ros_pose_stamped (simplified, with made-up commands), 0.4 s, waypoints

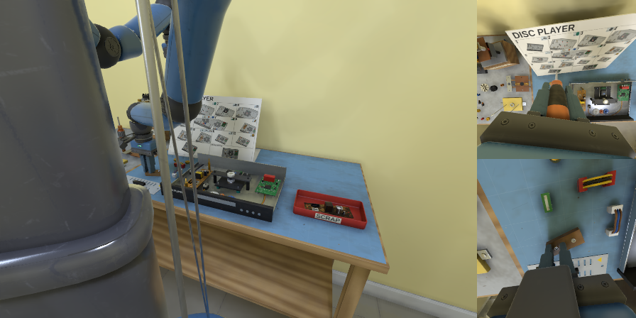R 495 5 26, -1 0 -100, -59 -81 0, 15. L 612 -160 359, 20 -14 -97, -75 -66 -6, 29. Base. Camera -338 -132 436, 87 -24 -43, -26 -96 1
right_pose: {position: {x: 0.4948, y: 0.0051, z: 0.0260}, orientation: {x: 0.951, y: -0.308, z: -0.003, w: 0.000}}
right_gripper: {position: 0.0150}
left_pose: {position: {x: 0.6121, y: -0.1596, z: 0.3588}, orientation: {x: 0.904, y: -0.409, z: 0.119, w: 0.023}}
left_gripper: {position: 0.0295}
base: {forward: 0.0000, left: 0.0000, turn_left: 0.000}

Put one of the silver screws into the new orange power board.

right_pose: {position: {x: 0.4948, y: 0.0051, z: 0.0260}, orientation: {x: 0.951, y: -0.308, z: 0.000, w: 0.000}}
right_gripper: {position: 0.0071}
left_pose: {position: {x: 0.6111, y: -0.1599, z: 0.3594}, orientation: {x: 0.904, y: -0.411, z: 0.116, w: 0.021}}
left_gripper: {position: 0.0001}
base: {forward: 0.0003, left: -0.0002, turn_left: 0.000}
